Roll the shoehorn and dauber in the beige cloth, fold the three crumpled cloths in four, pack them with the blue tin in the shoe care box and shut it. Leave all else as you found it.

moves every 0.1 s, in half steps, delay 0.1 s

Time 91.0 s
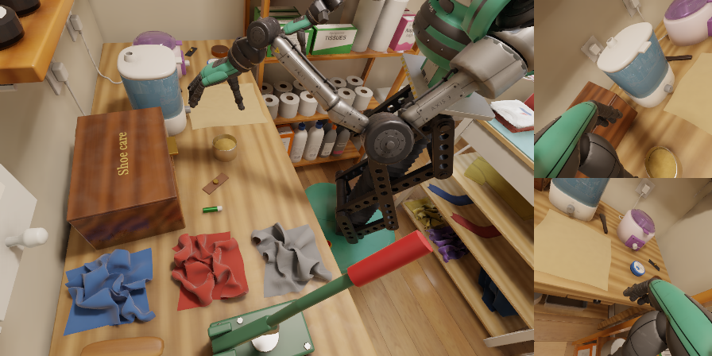C551 R532619497500600499401500514096t515488623i521606624m504606625r487607622l472604602e619555551 L479607400500600500599500485096t515512623i521394624m504394625r487393622l472396602e572591358

hold
L511490487500490500500
L525478465500476498500
L537468448502464498500
L543466442502460498500
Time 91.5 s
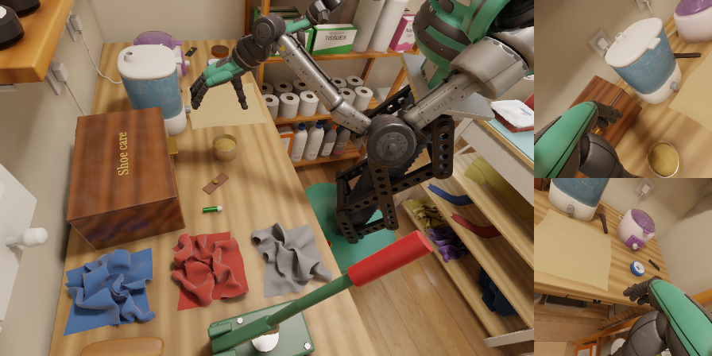C551 R532619497500600499401500514096t515488623i521606624m504606625r487607622l472604602e619555551 L483603395501600501600499499096t515512623i521394624m504394625r487393622l472396602e574592357

L543464442502460498500
L541464444500462496500
L541464444502462496500
L541466444502460496500
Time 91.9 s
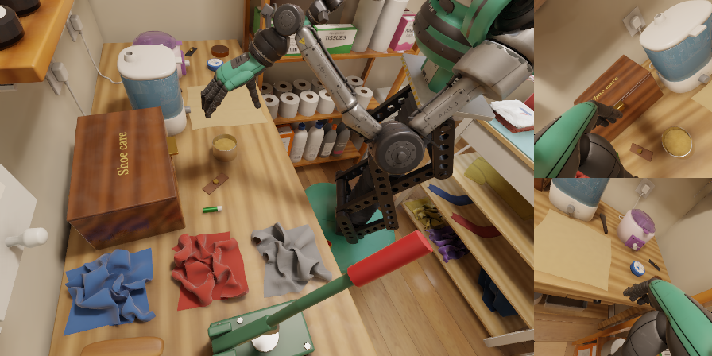C551 R532619497500600499401500514096t515488623i521606624m504606625r487607622l472604602e619555551 L492596383502600502597498525096t515512623i521394624m504394625r487393622l472396602e577593354

L543466444500460496500
L543464444500460496500
L536470452500466498500
L525478465500476498500
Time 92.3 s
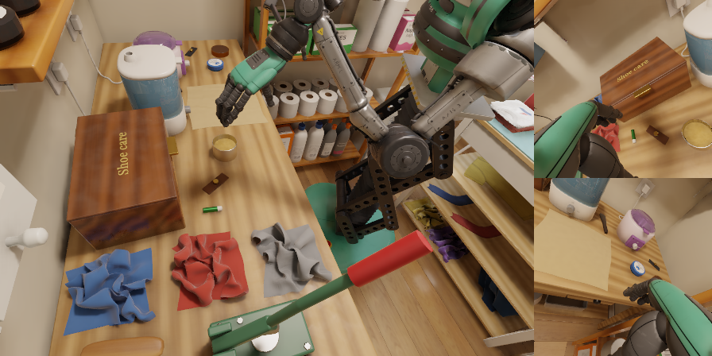C551 R532619497500600499401500514096t515488623i521606624m504606625r487607622l472604602e619555551 L500590373502600504587496550096t515512623i521394624m504394625r487393622l472396602e579593352

L508478483500486502500e489470445
L507482487500490500500e484420373
L516490478500486496500e491408364
L521496472501484494500e500438418
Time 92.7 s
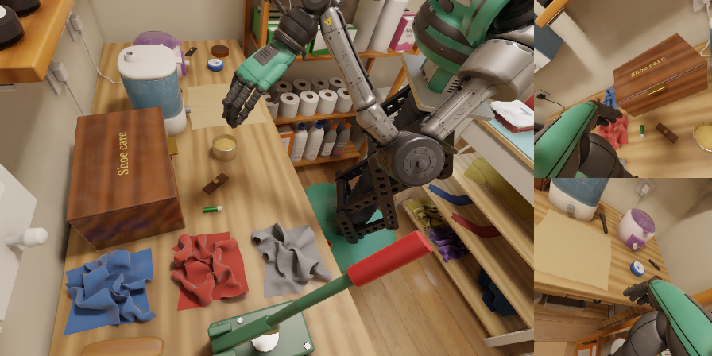C551 R532619497500600499401500514096t515488623i521606624m504606625r487607622l472604602e619555551 L502587369502600503581496558096t515512623i521394624m504394625r487393622l472396602e577582334

L523486470504480498500e504438433
L530472461502472498500e506404415
L539464448502464498500e513378406
L543464442502460496500e520380420
